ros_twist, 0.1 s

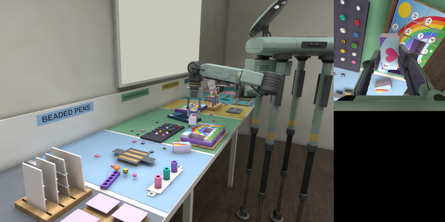R 551 201 128, 1 0 -100, -99 13 -1, 38. Base. Camera 614 1395 460, 7 -96 -26, -100 -7 1

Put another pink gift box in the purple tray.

twist: {linear: {x: -0.192, y: 0.087, z: 0.001}, angular: {x: 0.00, y: 0.00, z: -0.67}}
gripper: {position: 0.036}
cmd_vel: {linear: {x: 0.000, y: 0.000}, angular: {z: 0.00}}
